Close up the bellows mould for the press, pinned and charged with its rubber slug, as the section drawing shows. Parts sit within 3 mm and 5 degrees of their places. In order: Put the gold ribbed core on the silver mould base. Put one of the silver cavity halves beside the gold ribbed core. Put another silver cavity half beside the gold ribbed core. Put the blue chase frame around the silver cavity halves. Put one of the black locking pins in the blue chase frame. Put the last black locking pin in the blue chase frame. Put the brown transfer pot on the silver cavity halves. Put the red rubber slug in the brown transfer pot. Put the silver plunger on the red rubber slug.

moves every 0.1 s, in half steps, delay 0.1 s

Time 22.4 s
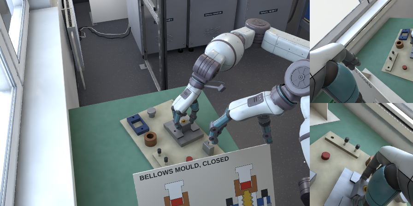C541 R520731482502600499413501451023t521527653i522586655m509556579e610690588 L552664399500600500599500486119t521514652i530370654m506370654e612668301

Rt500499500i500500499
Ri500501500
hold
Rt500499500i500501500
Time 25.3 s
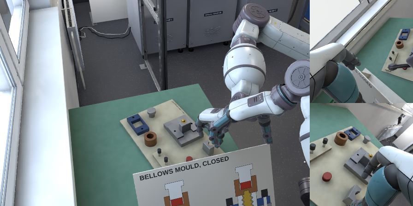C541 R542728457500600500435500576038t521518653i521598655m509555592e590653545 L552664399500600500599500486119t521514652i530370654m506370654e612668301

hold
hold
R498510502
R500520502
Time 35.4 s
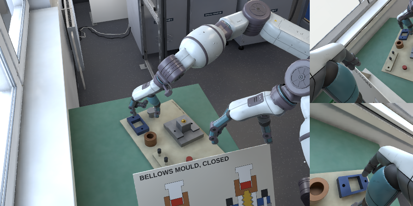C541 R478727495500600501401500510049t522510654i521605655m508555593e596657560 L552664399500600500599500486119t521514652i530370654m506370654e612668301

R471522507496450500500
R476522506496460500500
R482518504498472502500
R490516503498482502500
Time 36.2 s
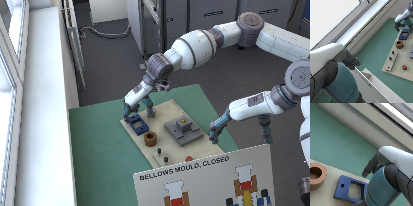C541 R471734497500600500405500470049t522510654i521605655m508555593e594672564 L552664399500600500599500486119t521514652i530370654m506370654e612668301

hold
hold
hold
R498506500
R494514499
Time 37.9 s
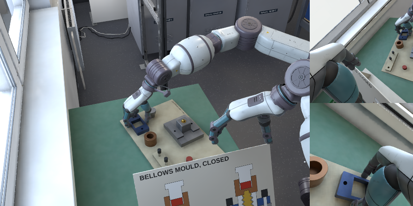C541 R470741496500600500405500469038t521518654i521597655m508555593e592676563 L552664399500600500599500486119t521514652i530370654m506370654e612668301

Rt500499500i500498500
Rt501508499i501491499m500500499
Rt501517497i502483497m500499496
Rt502524496i503476495
R500498498m500500496
R500490498t502525495i503475495m501500496
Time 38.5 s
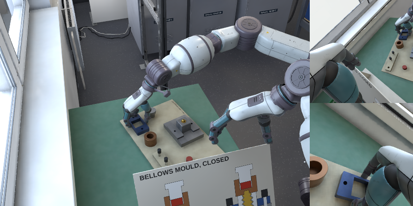C541 R469741496500600500405500469034t521520653i522594655m508554589e592676563 L552664399500600500599500486119t521514652i530370654m506370654e612668301

R502478500500502500500m501500496e500480496
R508456497500508500500m500500496
R518438494500514502500
R531430493500526500500m500500496
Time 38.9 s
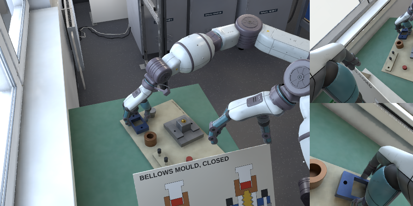C541 R470736496500600500404500473033t522521653i521594655m509554584e594670564 L552664399500600500599500486119t521514652i530370654m506370654e612668301

R543432492500540500500
R553444489502548500500m500501497
R559456486502552500500
R561464486502554500500e517436484
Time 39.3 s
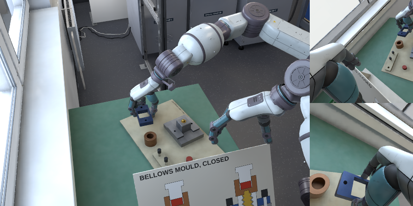C541 R479725494500600500400500498033t522521653i521594655m509554580e598660564 L552664399500600500599500486119t521514652i530370654m506370654e613668301

R561470486502554498500e512440475
R561476486500556498500e502466478
R563480484502558498500t501524496m500501499e492488479
R563486484502556498500e489484471
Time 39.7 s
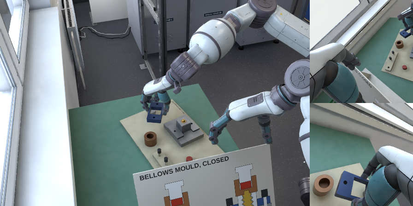C541 R494718491499600499410500544034t522521653i521594655m509555580e600649561 L552664399500600500599500486119t521514652i530370654m506370654e612668301

R563492484502556498500e490474463
R563494486502556498500e490474461
R563496484502556496500e488480459
R557502487502552496500e486486459
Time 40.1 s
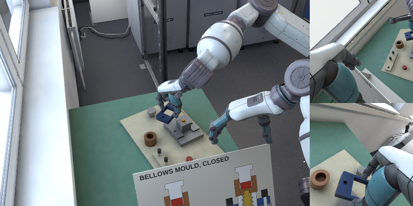C541 R508717488499600499436500577034t522520653i521594655m509556579e599644554 L552664399500600500599500486119t521514652i530370654m506370654e612668301

R549508489502544498500e487492467
R537510492502534498500e488498475
R529512493502526496500e488502479
R520514496502518496500e491504485
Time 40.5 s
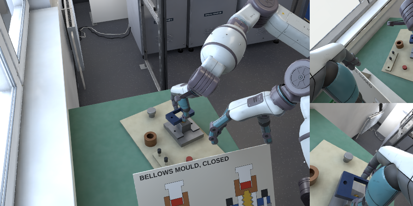C541 R516719486498600499460500592034t522520653i521594655m509556579e597643550 L552664399500600500599500486119t521514652i530370654m506370654e612668301

R512512497502510498500
R506508497500506498500
R504504500
R502500500
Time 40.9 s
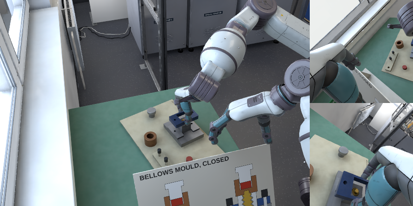C541 R519722485500600499469501595034t522520653i521594655m509556579e595644548 L552664399500600500599500486119t521514652i530370654m506370654e612668301

hold
hold
R500498500500498500500
R500502500500496502500
R500506500
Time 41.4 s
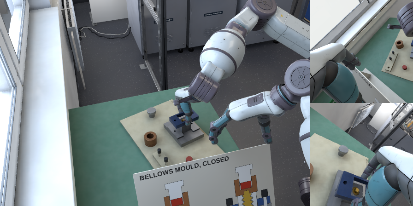C541 R519723485500600499469501595034t522520653i521594655m509556579e595644548 L552664399500600500599500486119t521514652i530370654m506370654e612668301

R500506500500498502500
R500506500
R500506500
R500508500
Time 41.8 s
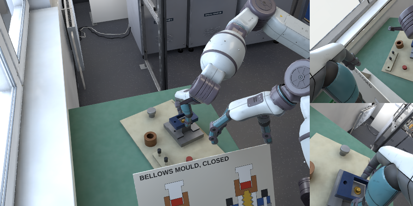C541 R519725485499600500467500594034t522520653i521594655m509556579e595645549 L552664399500600500599500486119t521514652i530370654m506370654e612668301

R502508500
R502508500
R500508500
R500508500
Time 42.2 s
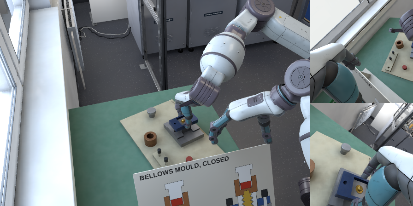C541 R519728485499600500467500594034t522520653i521594655m509556579e594647549 L552664399500600500599500486119t521514652i530370654m506370654e612668301

R502506500
R502506500t500525495i504475495
R502506500
R500508500
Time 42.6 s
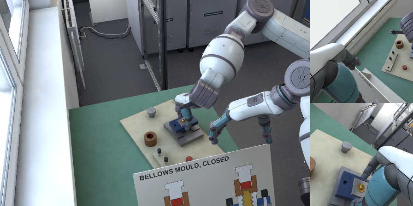C541 R519730485499600500467500594034t522520653i522594655m509556579e594648549 L552664399500600500599500486119t521514652i530370654m506370654e612668301

R500508500
R500508500
R500506500
R500506500
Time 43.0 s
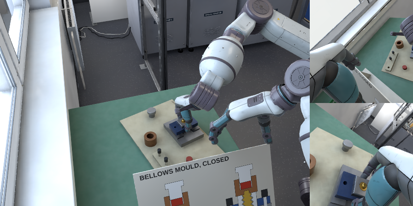C541 R519733485499600500467500594034t521520653i522594655m509556579e593649549 L552664399500600500599500486119t521514652i530370654m506370654e612668301

R502504500
hold
hold
R500500500t500512498i501487498
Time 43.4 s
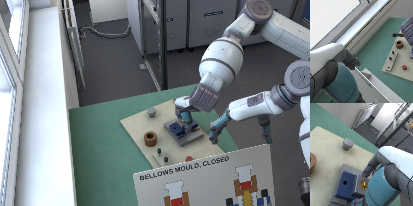C541 R519734485499600500467500594035t521520653i522594655m509556579e593650549 L552664399500600500599500486119t521514652i530370654m506370654e612668301

R500498500t500501500i500499500
Rt500499500i500501500
hold
Ri500501500
Rt500499500
Rt500496500i500505500m500500501
Rt501493500i500508500m500499506
Rt501496500i500506500m500500507
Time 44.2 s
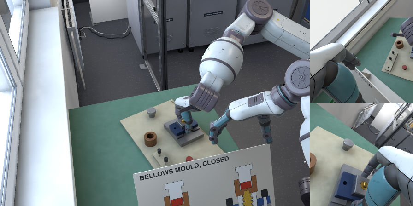C541 R519734485499600500467500594044t521514653i522601655m509556581e593650549 L552664399500600500599500486119t521514652i530370654m506370654e612668301

Ri499502500m500500507
Rm500500507
R500490500i500499500m500499506
R500478500m500499504
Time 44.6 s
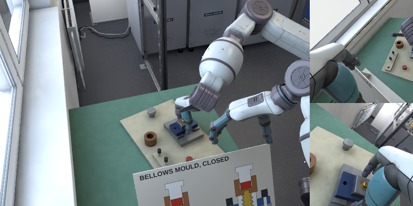C541 R519733485499600500467500594046t522513653i521603655m509555591e593649549 L552664399500600500599500486119t521514652i530370654m506370654e612668301

R500458500e512476501
R498444498500496500500t499502500i500499500m500500501e516468500
R492444483500484500500t500506500i500496500
R484458463500472500500t500509500i500492500
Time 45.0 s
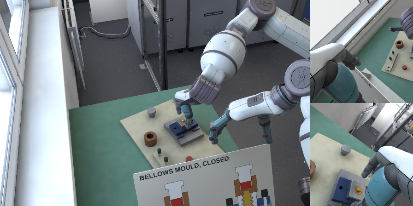C541 R519724484499600499464500593044t521514653i521602655m509554592e595645549 L552664399500600500599500486119t521514652i530370654m506370654e612668301

R477476446500460500500t500510500i500490500
R472488436500450500500t500511500i501490500
R472496434500446500500t500510500i501490500
R472500434500446500500t500508500i501494500e493504489
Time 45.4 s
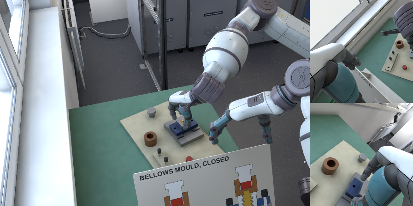C541 R513719470500600500433500574023t522528653i522589655m509555593e594644545 L552664399500600500599500486119t521514652i530370654m506370654e612668301

R472502432498446500500t500502500i501495500e491508489
R472504432498446502500t500499500i500499500
R472510434498446502500t500503499i500494499m500500499
R472514434498448500500t500501500i500498500m500500501
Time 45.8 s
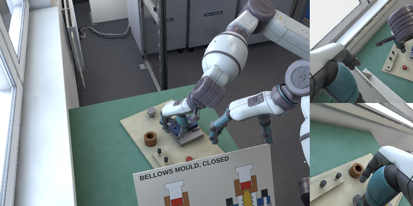C541 R507720456500600501409500541018t522531653i523584655m509555592e592646542 L552664399500600500599500486119t521514652i530370654m506370654e612668301

R472514440496452500500t500501500i500498500m500500501
R477516448496458500500t500505499i501495499m500500498
R482518458496466502500t500501500i500501500m499500500
R487518467498472502500m500500501
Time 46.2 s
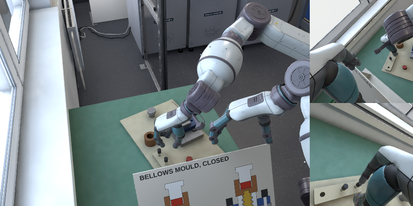C541 R502722445501600501401501513013t522534653i524580654m509555592e589651540 L552664399500600500599500486119t521514652i530370654m506370654e612668301

R490516479498482500500
R495514488498490500500
R497512494498494500500
R498508498
